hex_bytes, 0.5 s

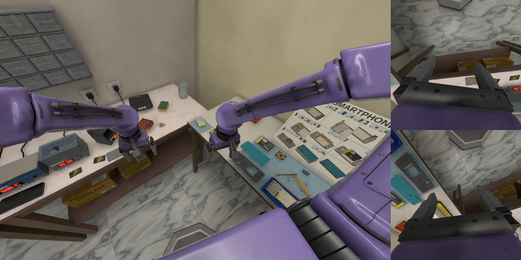R 104 464 288, 0 100 0, -95 0 -31, 94. L -226 486 295, 0 100 0, -95 0 -31, 94. Base. Head -18 48. Camera 629, 0 74 67, 100 0 0

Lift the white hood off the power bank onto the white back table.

7F6804800800800800000800800800800800800000D7276C539800800
